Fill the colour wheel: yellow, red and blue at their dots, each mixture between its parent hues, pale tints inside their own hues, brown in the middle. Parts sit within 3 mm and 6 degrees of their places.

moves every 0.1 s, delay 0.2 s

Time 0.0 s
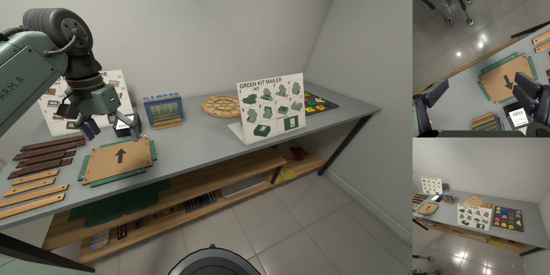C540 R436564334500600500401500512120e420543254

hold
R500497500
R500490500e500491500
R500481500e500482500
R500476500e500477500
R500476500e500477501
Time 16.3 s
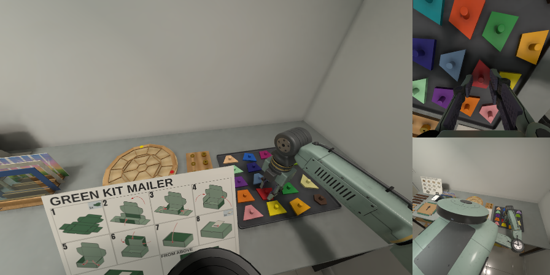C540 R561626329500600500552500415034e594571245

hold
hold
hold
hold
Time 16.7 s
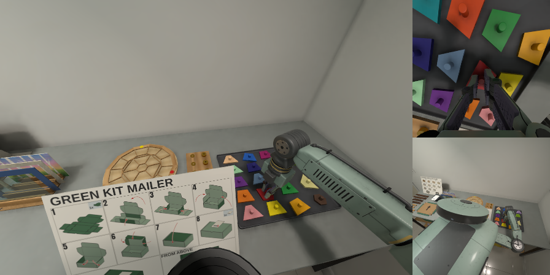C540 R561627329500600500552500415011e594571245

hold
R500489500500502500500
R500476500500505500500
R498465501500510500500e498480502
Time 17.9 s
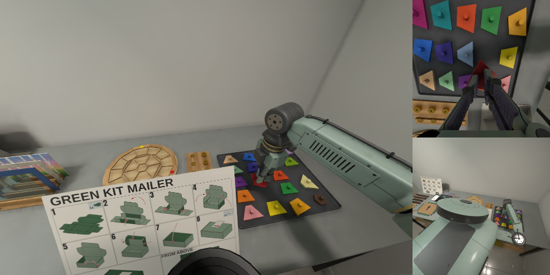C540 R552609333501600499524499403011e592557253

R498501501
R496501503500502500500
R492501507500505500500
R487501511500508500500
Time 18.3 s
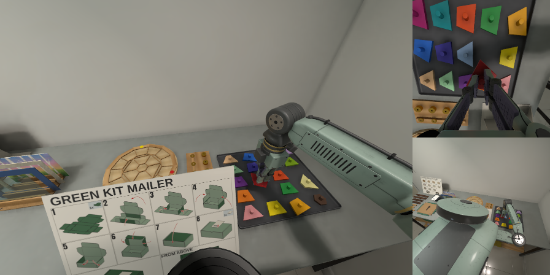C540 R552609333500600500524500403011e592558252

R482502514500510500500
R477503516500512501500
R472503519500514501500
R467503521500516500500e492499538
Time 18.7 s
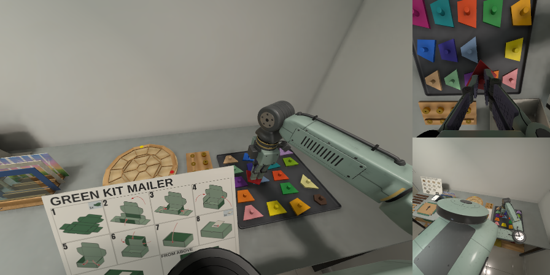C540 R546610337500600499513499401011e591557259

R463503522500518500500
R459504521500520500500
R455504521500522500500
R452504520500523500500
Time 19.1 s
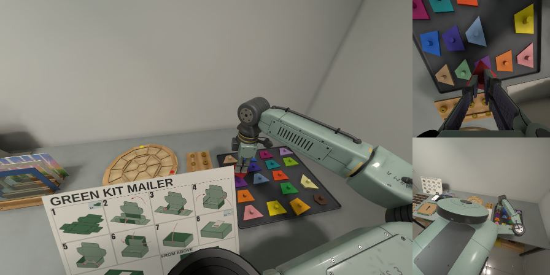C540 R533611345500600499490499400011e588555274

R448505518500524501500
R446505515500524500500
R445504512500524500500
R444504509501524500500
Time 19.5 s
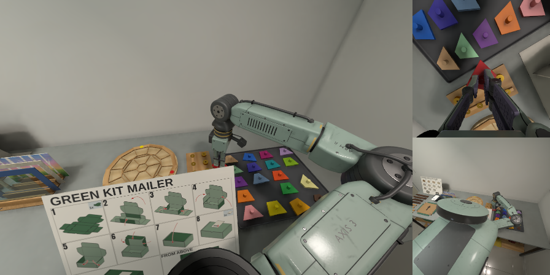C540 R513613354500600498459498409011e579553293

R445504506501523500500
R447504504501522500500
R449503502501522500500
R452503499500520500500
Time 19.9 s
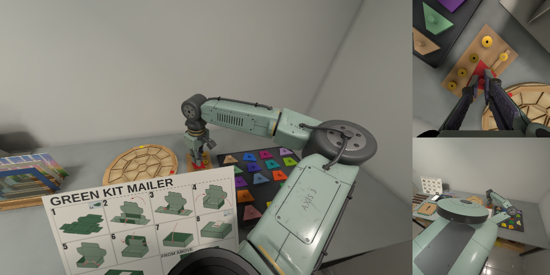C540 R490615358500600499431499428011e566550309

R456503497500518501500
R462503495501516501500
R468502495501514500500
R472501496501512500500
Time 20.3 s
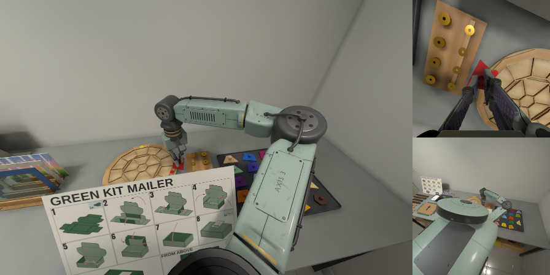C540 R472616358501600499414500448011e551549321

R478501496501509500500
R485501497500506501500
R492500498500503501500
hold
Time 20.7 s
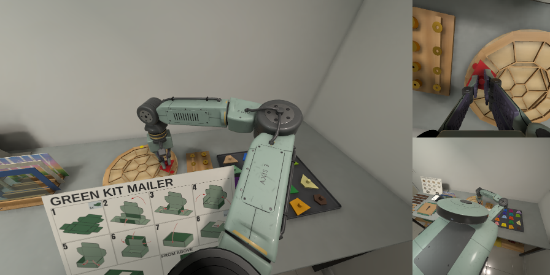C540 R458617356500600500406501467011e542548326

hold
hold
R500512500
R500523500
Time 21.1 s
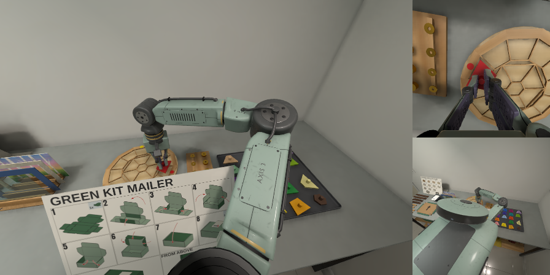C540 R455617355500600500405500470011e541548326

R500523500e499508503
R501514499
R500506499
R500502500
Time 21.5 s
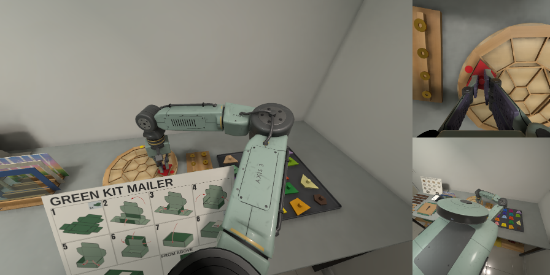C540 R455624355500600500405500470011e541551327

hold
hold
R500501501500500500510
hold
hold
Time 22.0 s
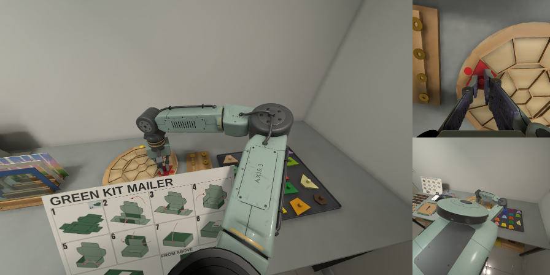C540 R455625355500600500405500470011e541551328

hold
R502492500500501500513
R504479500500503500500
R516472503500507500500e514500493
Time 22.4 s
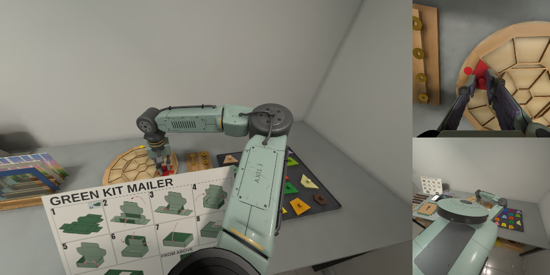C540 R455626355500600500405500470021e541552328

R534475508500513500500e528503486
R549484512499517500500e536501479
R555492512499519499500e536497475
R557496512500519499500e536497472
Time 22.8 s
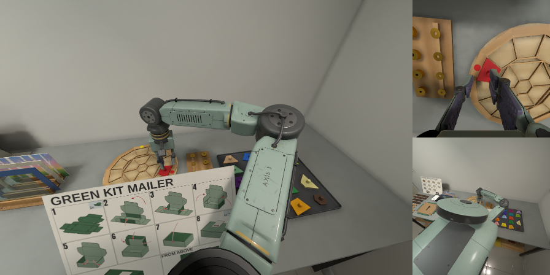C540 R463616357500600500402500480034e547551324

R557499512500519500500e532498472
R556499513500518500500e528499473
R557499513500519499500e526500473
R556500512500519499500e523500474
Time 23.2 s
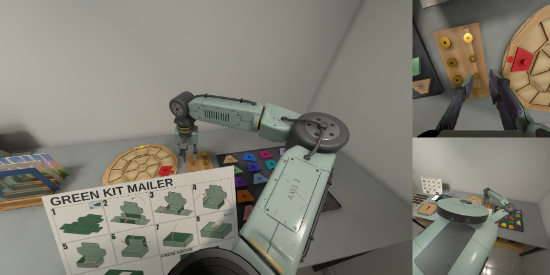C540 R483614361500600500400500503034e562550313

R556501512500518500500e520501476
R556502513500518500500e518501477
R556502513500519499500e515502480
R555503512500519499500e512502483
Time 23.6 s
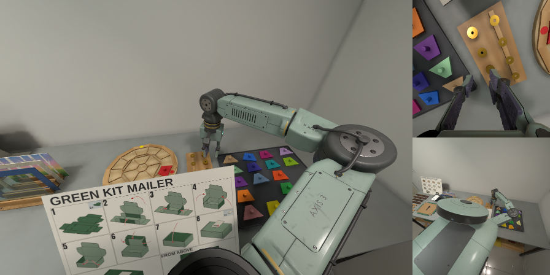C540 R510614367500600500406500534034e572550301

R556503512500518499500e511503484
R556504512500518499500e509504487
R555506512500518500500e508505489
R547510510500516500500
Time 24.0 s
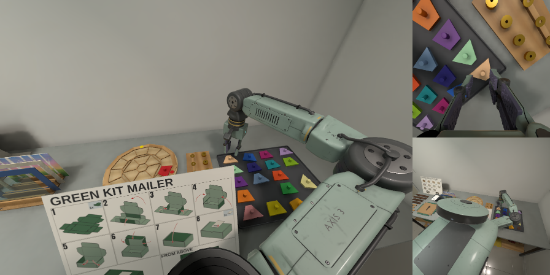C540 R534615372500600500419500558034e578552294

R534514508501512499500
R519513505501507499500
R507506502500503499500
R501501500
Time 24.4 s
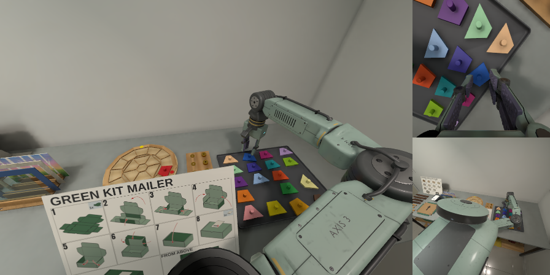C540 R554619377500600500434500575034e581555291

R499500500
hold
R499504500
R499511501
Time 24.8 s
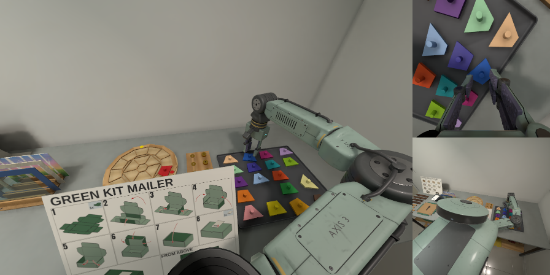C540 R556621377500600499436501577034e581556291

R499515501
R499514500
R500509500501500500466
R500506500e501500498
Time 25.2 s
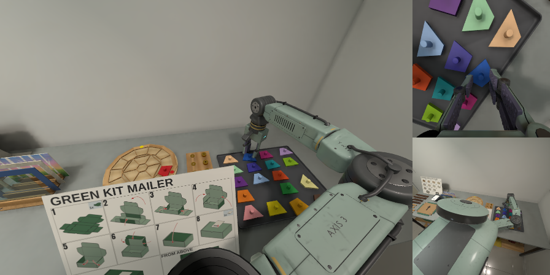C540 R555624378500600500436501577034e581558291

R500504500
hold
hold
hold
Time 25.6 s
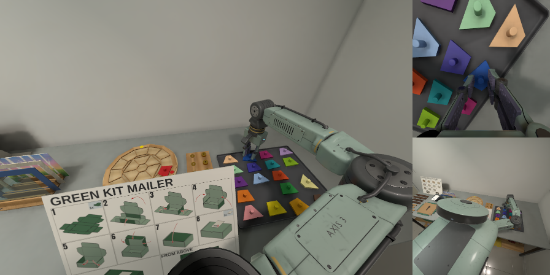C540 R555627378500600500436500577023e582559291

hold
hold
hold
R500486500500501500500
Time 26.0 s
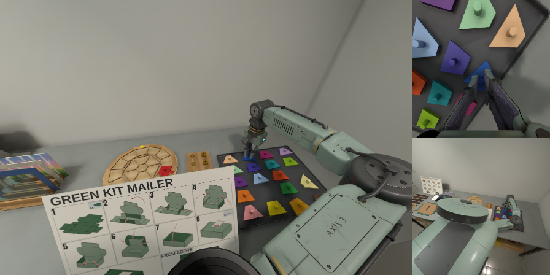C540 R555628377500600500436500577011e582559291

R497472499500503500500
R485465496500507500500e495480499
R471468492499511500500e492477501
R458479489499512500500e491480503
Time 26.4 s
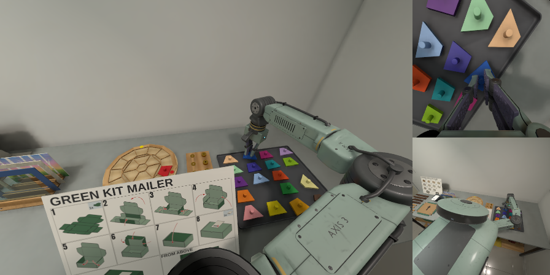C540 R555624377500600500437500578011e581556291

R451491487500513500500e492489506
R447498486500513501500e495503511
R445498486500513501500e494504513
R447499486500512501500e490498515
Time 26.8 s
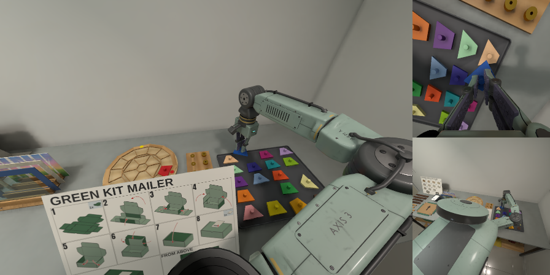C540 R539613373501600500452500588011e578548292

R448499486500512501500e488500518
R446499486500513501500e488507521
R447500486500513500500
R447500485499513500500
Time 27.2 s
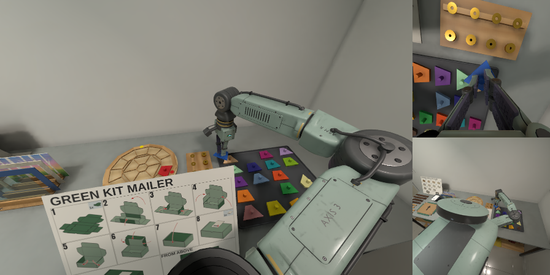C540 R516612367500600500468500595011e574549298

R446499485500513501500
R447500486500513501500e475490522
R447500487500513501500e470488523
R447500486500513500500e468489523
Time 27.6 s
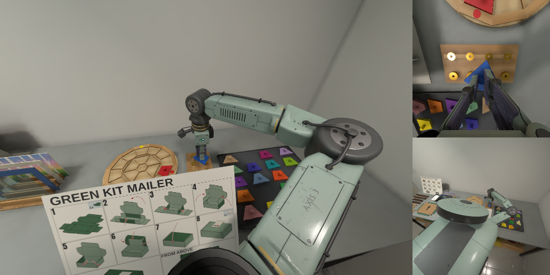C540 R494612361501600500487500599011e566548308

R448501486500512500500e467492522
R448501486500509501500e465494522
R447501486e462493521
R447502486500500501500e455479514
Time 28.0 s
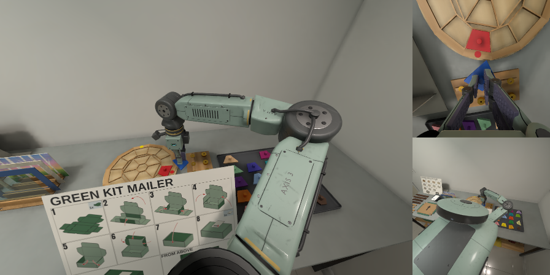C540 R472612355501600500505500600010e553544317

R451502487500498501500e453469505
R469500492e469477500
R489499497
R500500500
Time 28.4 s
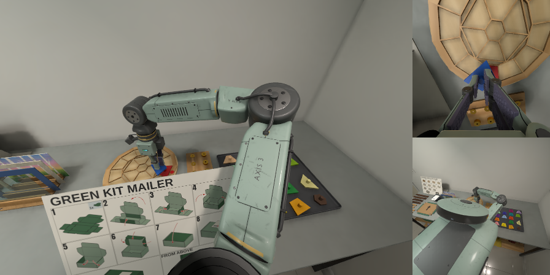C540 R450613349501600500508500600010e534536323

hold
R496500499500499500500
R479501494500496499500e479495504
R459502489500493499500e462492507
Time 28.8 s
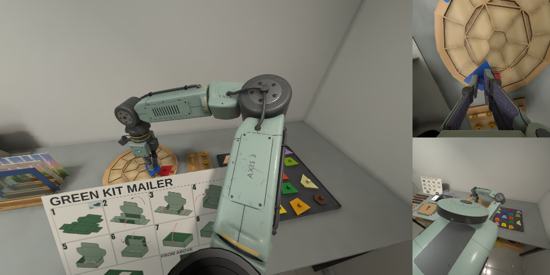C540 R446613348500600500507500600010e532534323

R447503486500492500500e451494509
R447503486500493500500e452499508
R449504486501494501500e453501505
R451506487501495501500e455502503
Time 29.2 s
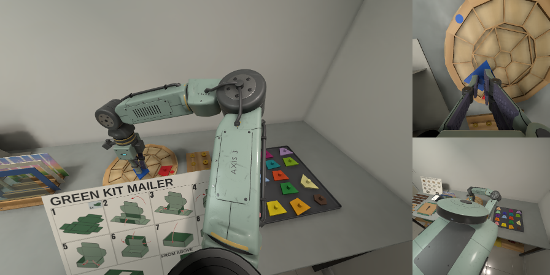C540 R432614345501600499499501600010e518532326

R461509490500496501500e463502501
R473510493e472502500
R487507496e487501499
hold
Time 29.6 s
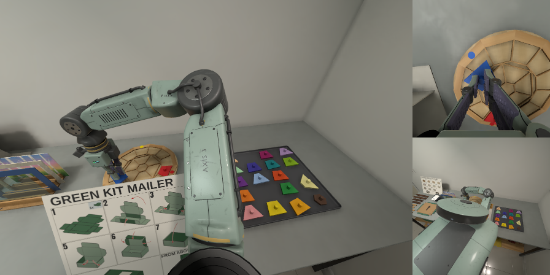C540 R412617339501600500492500600010e499533328

hold
hold
R500510501500498500500
R501519501500497500500
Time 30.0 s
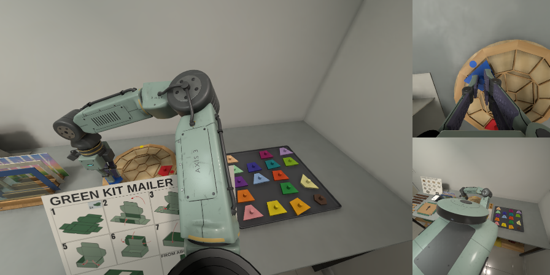C540 R409618338500600500491500600010e495533327

R501520501
R500513501
R500506500
hold
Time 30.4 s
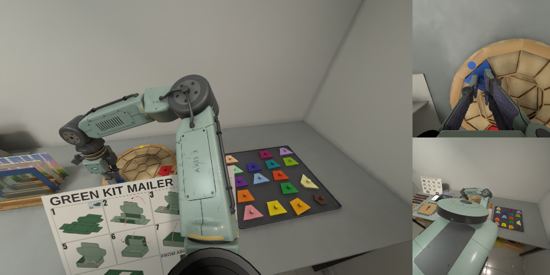C540 R409624339500600500488500599010e495536329

hold
R500501500500500500510
hold
R500500500
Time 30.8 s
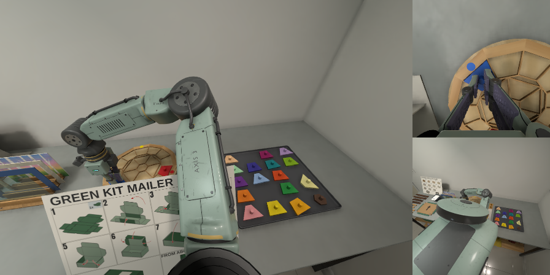C540 R409625339500600500488500599010e495537330

hold
R501492500500501500513
R503480500500502500500
R515473501500503500500
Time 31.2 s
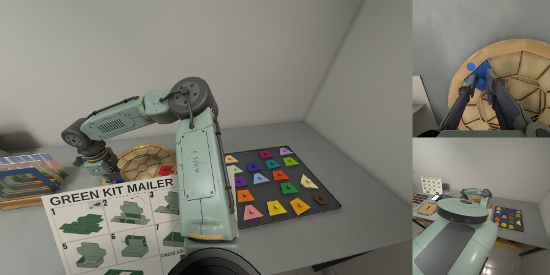C540 R409626339500600500488500599021e495537330

R533476503500503500500
R548485504500503499500
R555493504500503499500e553494493
R557497504500504500500e556501493
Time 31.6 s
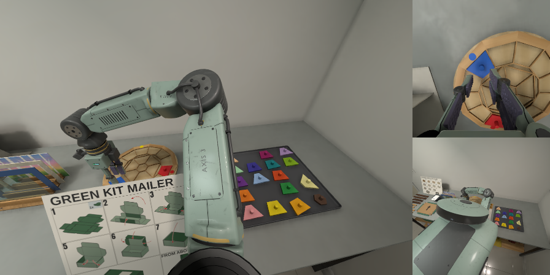C540 R416617339500600500492500600034e503532327

R557499505499505500500e556507492
R557499505499504499500e557516492
R557499504499503499500e559529494
R556499504500500500500e559537492
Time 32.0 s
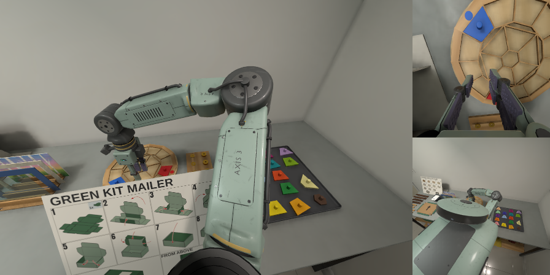C540 R439614341499600500498500600034e525531324

R555499505500496500500e553528484
R557500505500491499500
R557500505500487499500
R556501505499484499500
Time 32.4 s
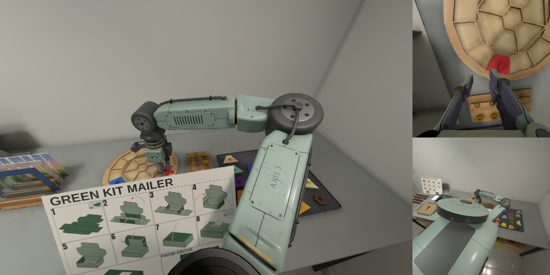C540 R463614343499600500498500600034e550543319

R556500504499483499500e538512467
R556500504500483499500e535510464
R556500504500483499500e531511464
R556501504500483499500e528515465
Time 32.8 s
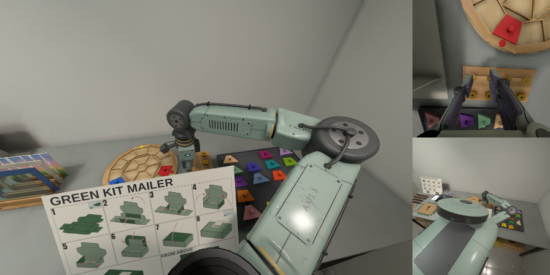C540 R487614345499600500476500597034e569549305

R556502504500484499500e526515464
R556502502500484499500e523513463
R556501498500483499500e519505460
R555501491500483499500e517504457
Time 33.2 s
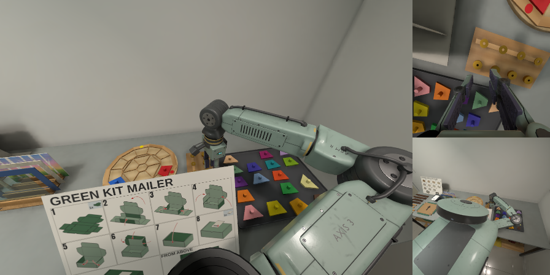C540 R510614346500600500454499589034e581555290

R553502483500483499500e516506453
R550503475500483500500e514510450
R546502468499483499500
R542502463499483499500
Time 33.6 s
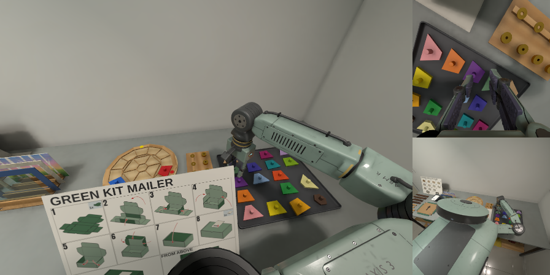C540 R533615343500600501434499575034e589558271

R540503461500483499500
R537504463500484500500
R535505465499486500500e497511452
R525505474499477499500e497510464
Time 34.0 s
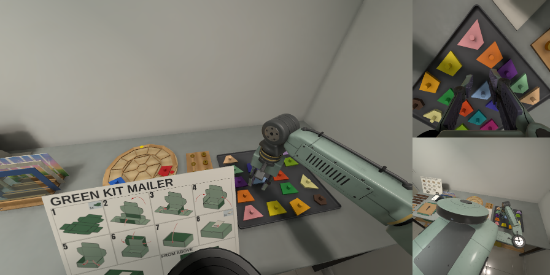C540 R552616328500600501417499556034e593564248

R512503487499461499500e499512486
R502501497499449499500e501510500
R500500501499443500500e500494500
R499500501500443500500e499492501
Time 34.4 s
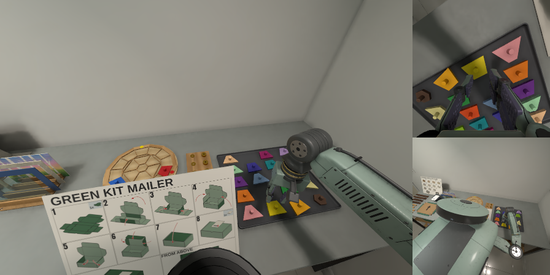C540 R562618317500600501403500523034e592570233

R500500500500444500500
R503503497500455499500
R508509492500474500500
R508511491500489500500
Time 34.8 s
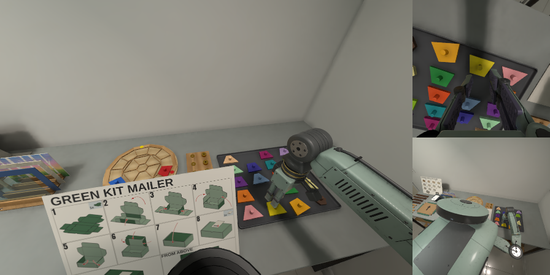C540 R562618317500600500417500444034e592571233

R505506495500497500500
hold
R500500500
hold
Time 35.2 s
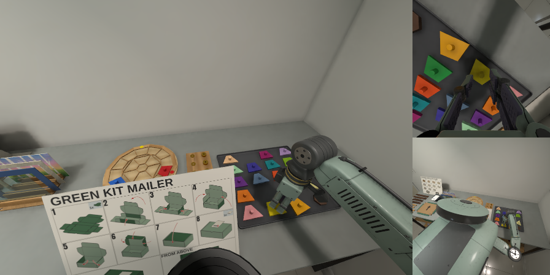C540 R565621315500600500433500426034e592575230

R500504500
R500511500e500503497
R500515500e500505497
R500513499e500506498
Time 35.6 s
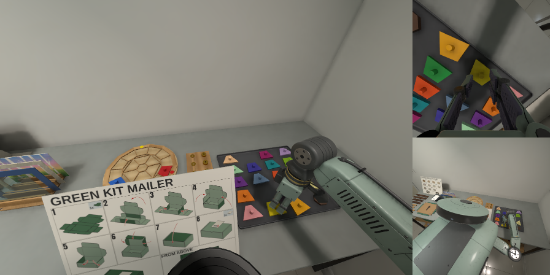C540 R565622314500600500433500426034e592575229

R499509500500500500466e500503498
R500506500e500503499
R500504500
hold
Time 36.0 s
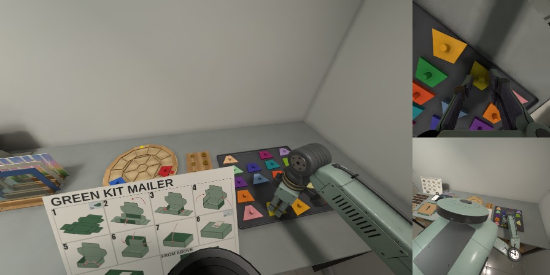C540 R565627314500600500433500426032e592577229

hold
hold
hold
hold
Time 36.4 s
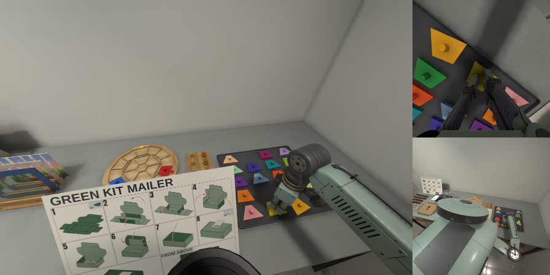C540 R565628314500600500433500426011e592578229

hold
R500500500500500500510
R500500500500500500507
hold
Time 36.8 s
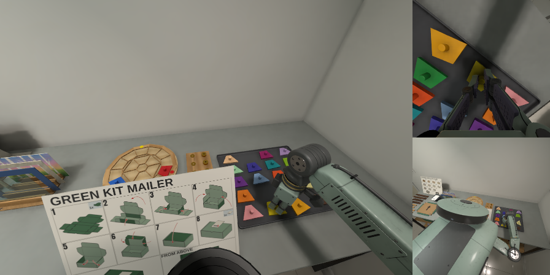C540 R565628314500600500433500426011e592578229

hold
R500500500500502500500
R500500500500505500500
R500500500500506500500
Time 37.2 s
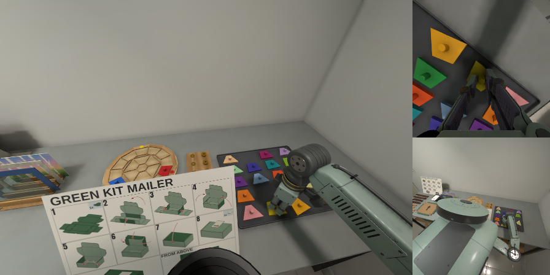C540 R565628314500600500433500426018e592578229

hold
hold
hold
R500500500500500500482
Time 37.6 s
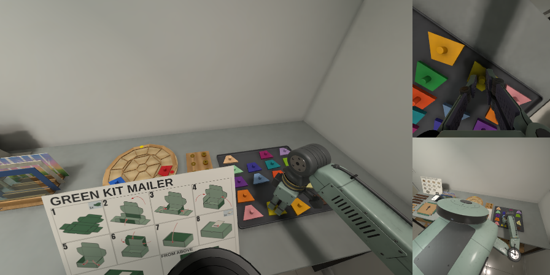C540 R565628314500600500428500430018e592578229

hold
hold
hold
hold
hold
